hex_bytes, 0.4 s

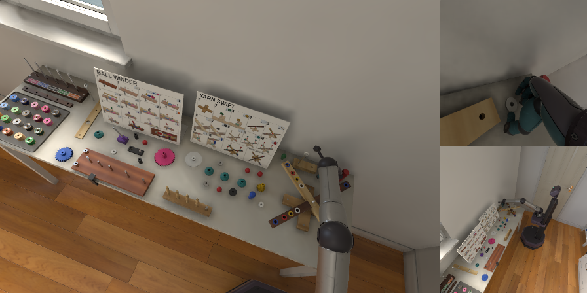R 642 1052 475, 0 100 -1, 95 0 32, 26, tips 16 19 106, 16 75 108, 6 44 74, -10 40 66, -21 39 60. Base. Camera 1058, 9 86 50, 100 -10 0

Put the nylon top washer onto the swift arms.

7FE80C847800800800BBA800800800800800800800800800800800800800800800800800800
